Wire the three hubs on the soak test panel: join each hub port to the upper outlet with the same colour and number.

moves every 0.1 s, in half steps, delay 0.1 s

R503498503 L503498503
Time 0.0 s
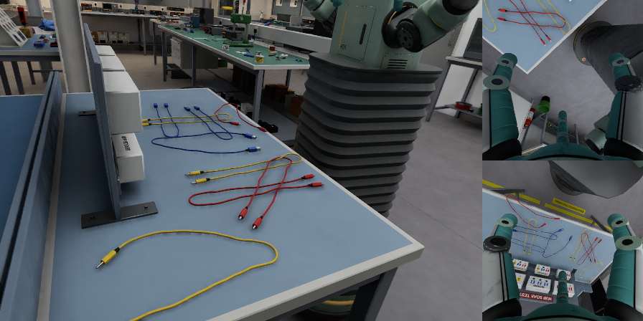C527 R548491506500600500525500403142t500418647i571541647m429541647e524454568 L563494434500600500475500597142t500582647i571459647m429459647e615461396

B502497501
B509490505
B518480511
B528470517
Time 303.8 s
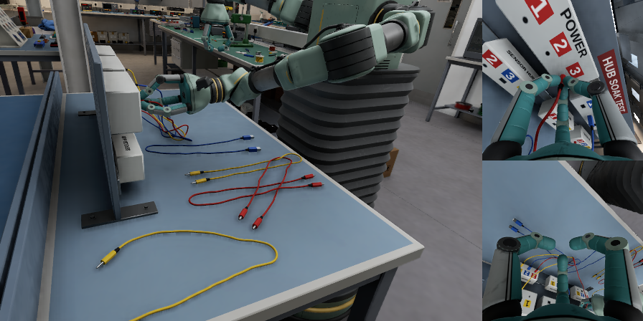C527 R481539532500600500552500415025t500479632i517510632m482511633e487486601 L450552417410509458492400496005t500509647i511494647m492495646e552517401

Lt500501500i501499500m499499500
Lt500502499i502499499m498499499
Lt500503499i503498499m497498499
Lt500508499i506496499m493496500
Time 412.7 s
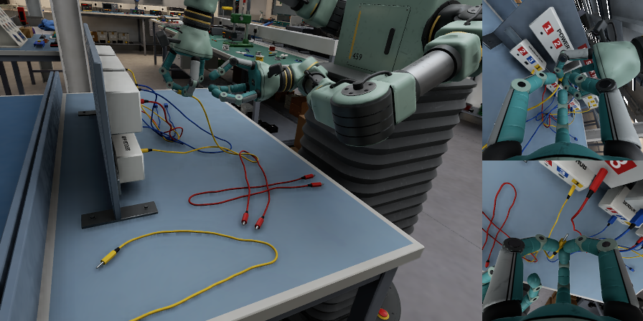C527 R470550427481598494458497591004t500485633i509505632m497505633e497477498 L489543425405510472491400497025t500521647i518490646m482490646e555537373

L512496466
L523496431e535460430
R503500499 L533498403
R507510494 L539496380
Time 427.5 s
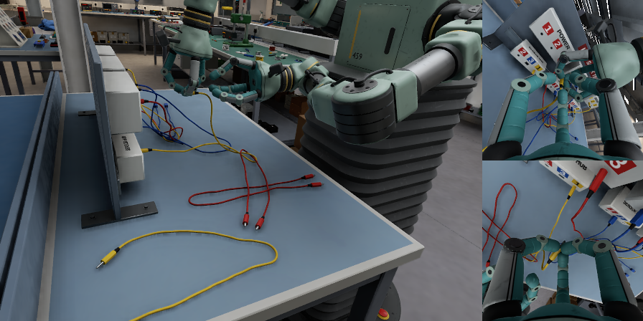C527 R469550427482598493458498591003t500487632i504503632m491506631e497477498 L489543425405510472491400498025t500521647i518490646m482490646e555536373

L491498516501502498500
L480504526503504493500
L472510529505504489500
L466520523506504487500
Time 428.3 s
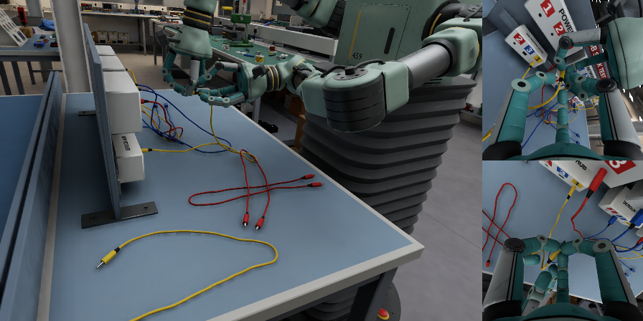C527 R469550427482598493458498591003t500486632i504503632m491505632e497477498 L481548430405518475483402496025t500521647i518490646m482490646e551532376

L483498495
L490498498
L494498499
hold
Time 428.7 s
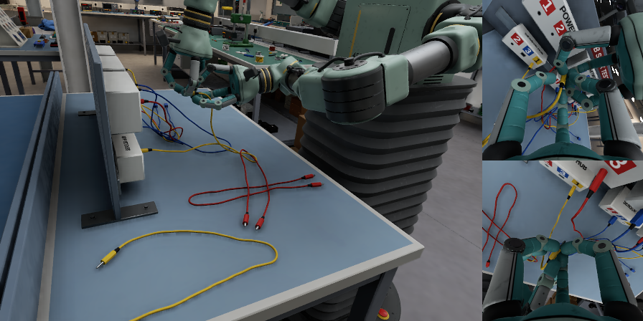C527 R469550427482598493458498591003t500486632i504503632m491505632e497477498 L477549428405518475483402496025t500521647i518490646m482490646e550529376

hold
hold
Lt500495499i497502500m503502500
Lt500494499i496502500
Lt500495500i496502500m503502500
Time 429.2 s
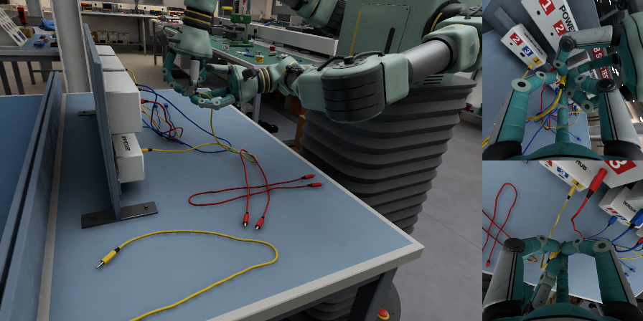C527 R469550427482598493458498591004t500486632i504503632m491505632e497477498 L476549428405518475483402496024t500520647i518490646m483490646e550529376

Lt500496500i496502500m504502500
Lt500496500i496502500m504502500
Lt500495500i496502500m504503500
Lt500496500i496502500m504503500
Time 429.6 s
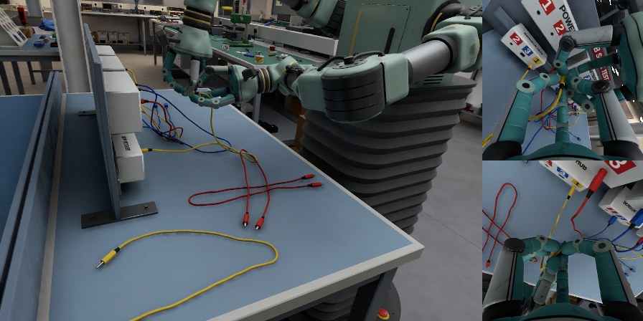C527 R469550427482598493458498591004t500486632i504503632m491505632e497477498 L476549428405518475482402496013t500513646i513493647m486491647e550529376

Lt500501500i498501500m505503500
Li500500499m505504499
Li500500499m506504499
Lm505504499
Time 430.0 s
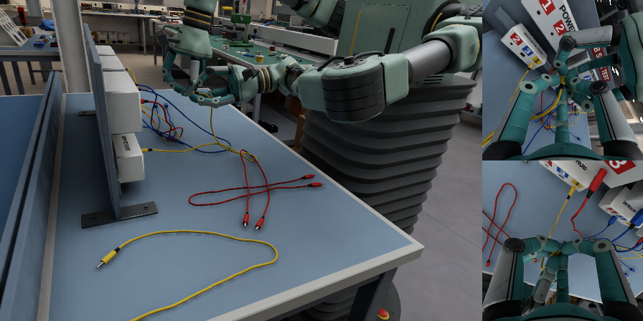C527 R469550427482598493458498591004t500486632i504503632m491505632e497477498 L476549428405518475482402496009t500513647i511493647m490493647e550529376

Rm504492494 Lm505504500
Lt500495498i494504497m506505496
Lt500489495i487507493m512508491
Lt500487494i485509491m514509489
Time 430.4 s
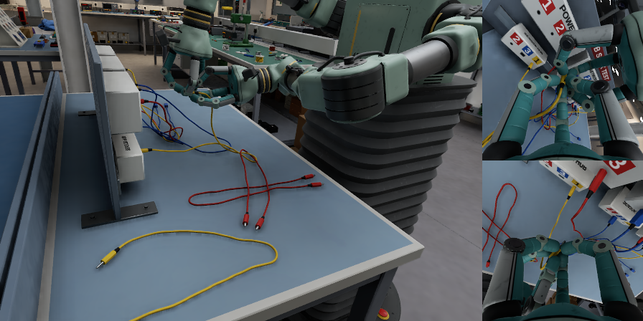C527 R469550427482598493458498591004t500486632i504503632m491505632e497477498 L477549429405518475482402496007t500513647i511494646m494495648e550529376

Lt500490495i489507493m511508492
hold
Lm510508493
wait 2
Rt500505497i499496498m502496497
Rt500501500i499500500m501500500
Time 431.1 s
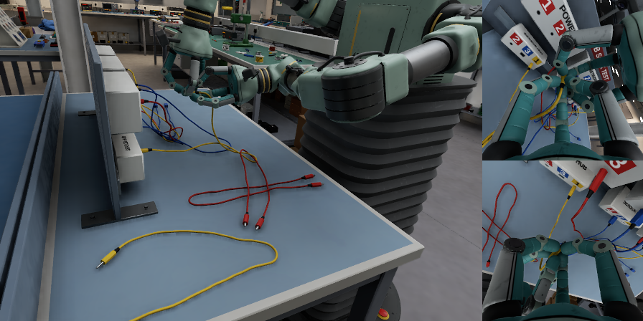C527 R469550427482598493458498591004t500486632i504503632m491505632e497477498 L476549428405518475483402496004t500512646i510494646m495495646e550529376

Rt500498500i501501500m499501500
Rt500497500i503501500m497501500
Rt500496500i504502499m496502500
Rt500492500i511506500m492504500
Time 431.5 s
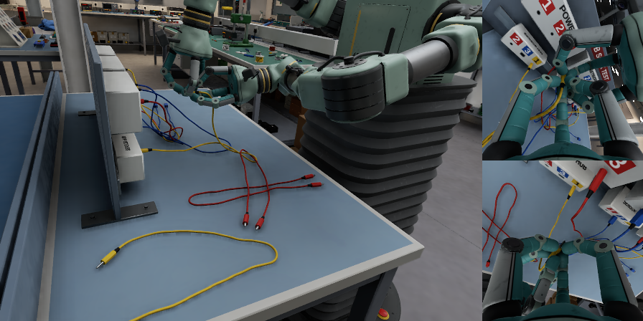C527 R469550427482598493458498591008t500484632i506505632m490506632e497477498 L476549428405518475483402496004t500512646i510494646m495496646e550529376

Ri511506500m491505500
Rt500498500i509504501m491504501
hold
Rm495501502 Lm509507493
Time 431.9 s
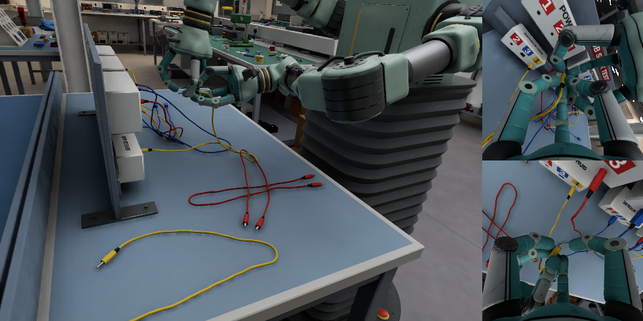C527 R469550427482598493458498591026t500478632i517510632m481511632e497477498 L476549428405518475482402496004t500512646i510494646m495495646e550529376

hold
hold
R502496501m499499501
R498492499 Lm508507494
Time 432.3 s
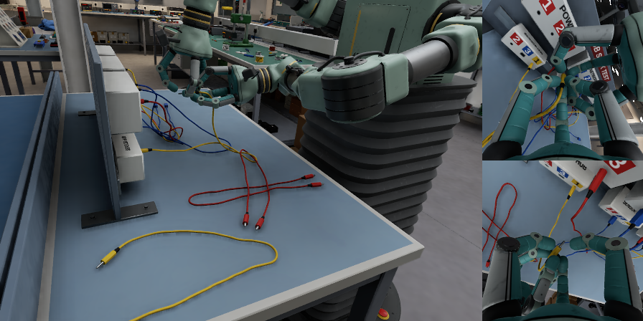C527 R469550427482598493458498591028t500479632i518510633m479512633e497477498 L477549428405518475482402496004t500512646i510494646m495495646e550529376

R493484501m500499501
R488474502499500502500
R486462518m502499500
R485446539m503499499
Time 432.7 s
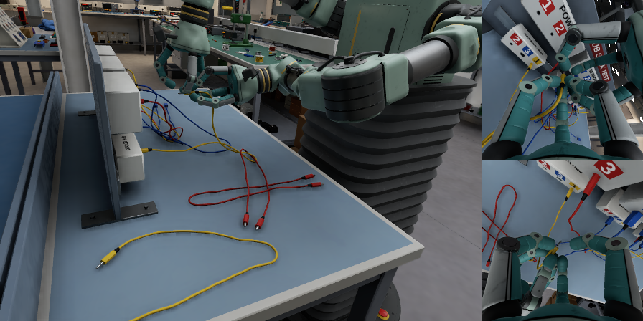C527 R468547427481598493458498591027t500479632i518510633m479511633e497477498 L476549428405518475483402496004t500512646i510494646m495496646e550529376

R488440564
R491444581
R496458579
R497472562
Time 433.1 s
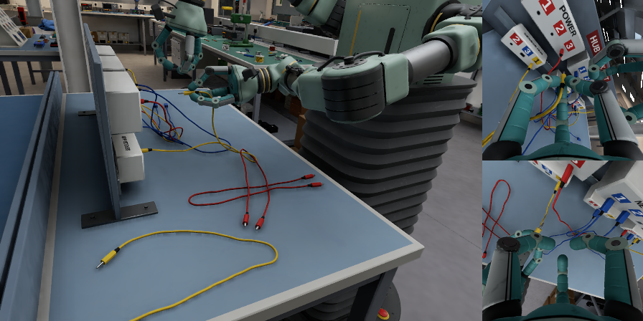C527 R465538438481598493458498591026t500479632i518510633m482511633e497471507 L476549428405518475483402496004t500512646i510494646m495496646e550529376

R500484535
R503492514 Lt500490495i489507493m508506495
hold
hold
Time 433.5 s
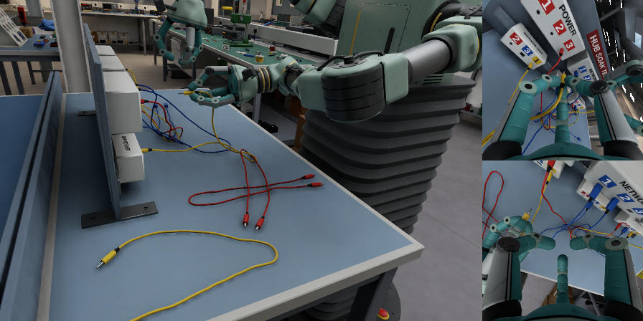C527 R465536445481598493458498591026t500479632i518510633m482511633e498469515 L476549429405518475482402496004t500512646i509494645m494496646e550529376

R503496499
hold
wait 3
B500495500
B499486500
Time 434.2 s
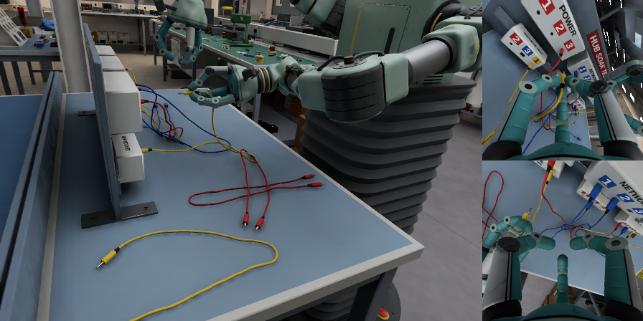C527 R465535444481598493458498591026t500479632i518510633m482511633e498468515 L476549429405518475482402496004t500511646i509494645m494495646e550529376

R503498503 B497475500
B496465501
B495455501
B495447501
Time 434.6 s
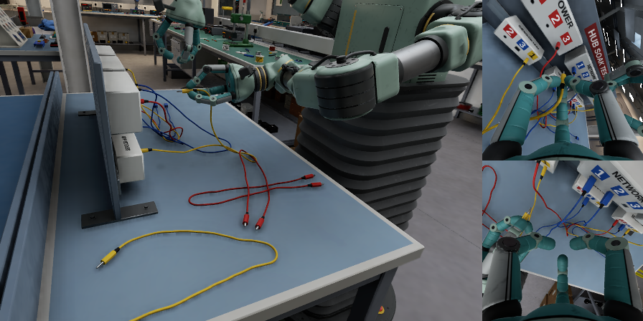C527 R462535451481598494458498591026t500479632i518510633m482511633e495468524 L474549435405518475483402495004t500511646i509494645m494495646e547529385

B494441500
B494438500
Lt499490494m507506495 B494435501
B494433501
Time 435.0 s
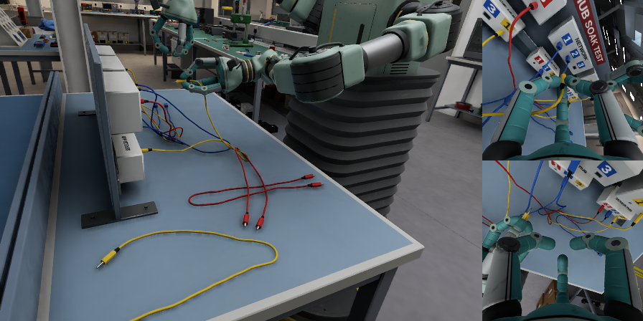C527 R455535474481598493458498591026t500479632i518510633m482511633e488468545 L466549458405518475482402496004t500511646i509494645m494495646e540529406

B493433501
B493436500
B494440500
B495446500
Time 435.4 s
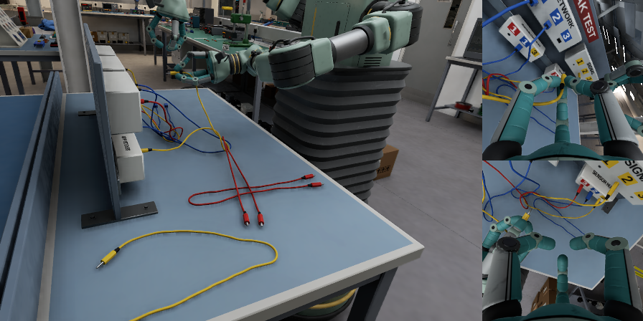C527 R446536499481598493457498590026t500479632i518510633m482511633e479468570 L458549483405518474482402496004t500511645i509494645m494495646e531529431

B495454501
B496463501
B497472500
Lt500492496i489507494m511508493 B499482500
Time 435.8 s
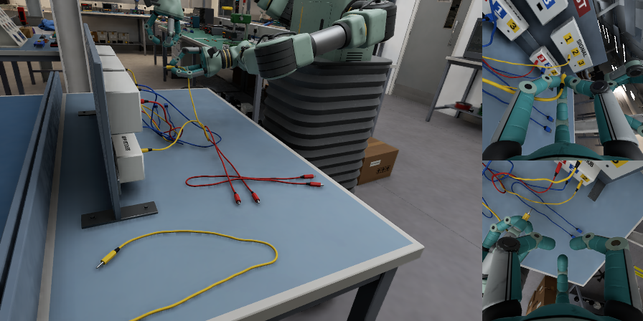C527 R439536517481598493457499590026t500479632i518510633m482511633e472468587 L451549502405518474482402496004t500511645i509494645m494495646e525529449

hold
hold
hold
hold
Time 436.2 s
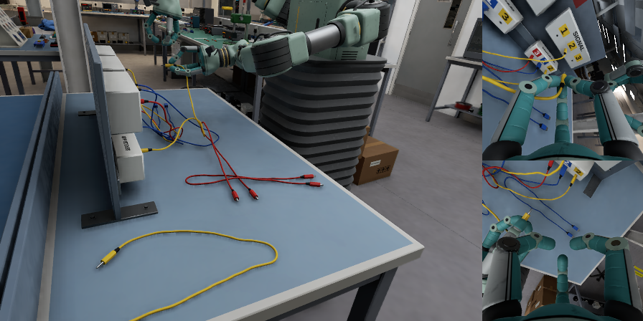C527 R438535521481598493457498590026t500479632i518510633m482511633e471468592 L450549506405518474482402496004t500512646i510494646m495496646e524529453

hold
hold
hold
hold
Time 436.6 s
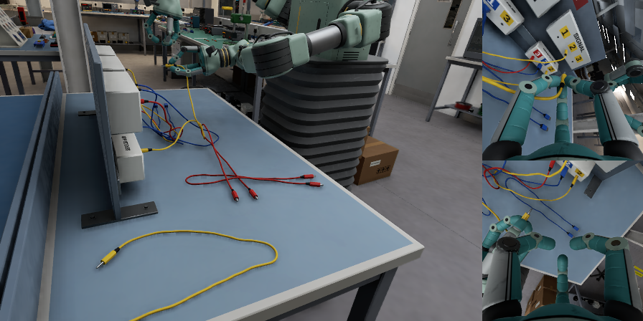C527 R438535521481598493457498590026t500479632i518510633m482511633e471468592 L450549505405518474483402496004t500512646i510494646m495496646e524529453

hold
R504498500500502500500
R506498511497516497500
R507500529496536494500 L503496499
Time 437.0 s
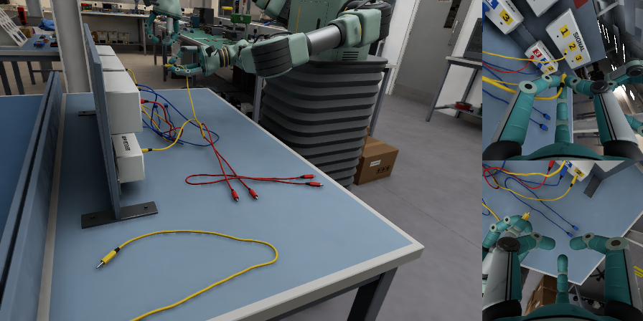C527 R438535521481598493458498591026t500479632i518510633m482511633e471468592 L450549505405518474483402496004t500512646i510494646m495496646e523529454

R509500550491562490500 L496494489499494502500
R512502564490582487500 L488492477498488506500
R512504573489594484500 L471492457496480509500
R513504575492598483500 L455492443497476512500
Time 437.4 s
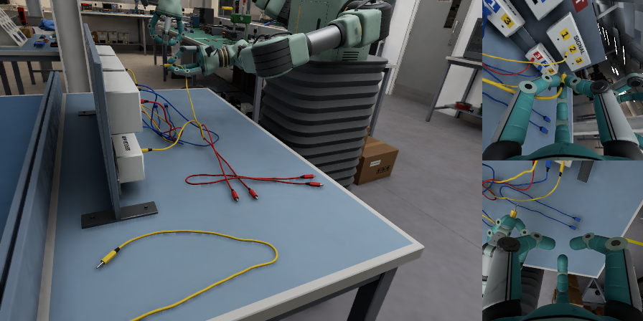C527 R439536528484599494488504599026t500479632i518510633m482511633e470469598 L449549503406517472484401496004t500512646i510494646m495496646e524529454

R513504575494600484500 L439500439498482510500
R513504575496600485500 L435508448
R514506574497600488500 L438514458499498502500e488464503
R514504574498600488500 L444516467t500490495i487508492m512508491
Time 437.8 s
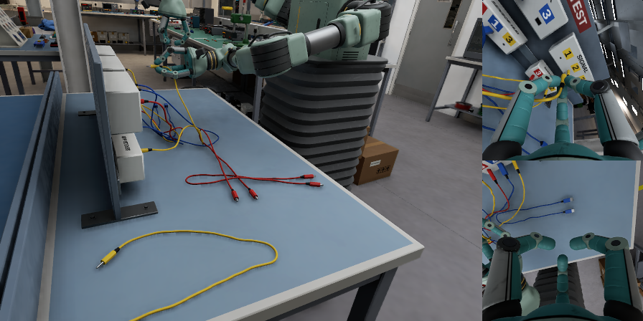C527 R441537542491600497546507588026t500479632i518510633m482511633e471471609 L439549493409511461490401496004t500512646i510494646m495496646e523528454

R514504569500592489500 L452512475t500488494i486509491m513509490
R513502562500582489500 L462512482t500490495i487508492m512508492
R510502543501562492500 L475506487t500491496i489506494m509507494
R508500527502542494500 L486504492
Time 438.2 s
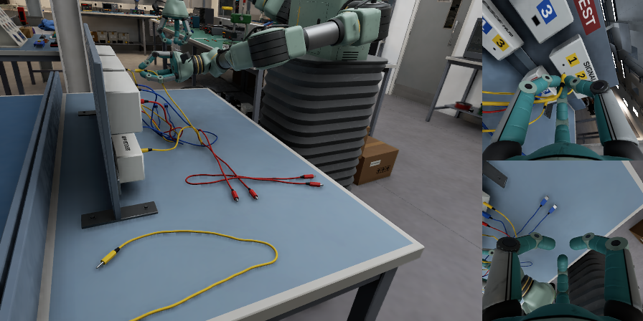C527 R443539554497600499587503549026t500479632i518510633m482511633e472473620 L430552489409511461490401496003t500512646i510494646m495496645e521524456

R506498511 L496500494
R505496504501508498500
R504496500500502500500
hold
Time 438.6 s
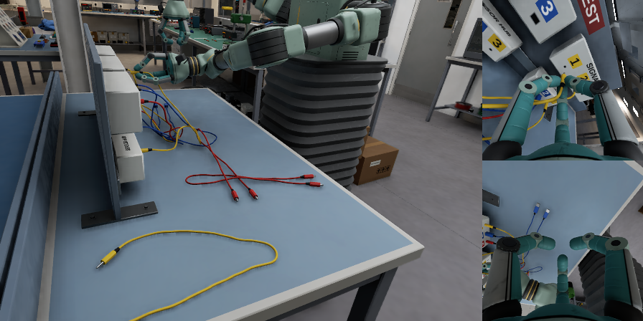C527 R444539558500600500595500532026t500479632i518510633m482511633e473474622 L427553487409511461490401496004t500512646i510494646m495496646e521524456

R503498499
L502496501
hold
hold
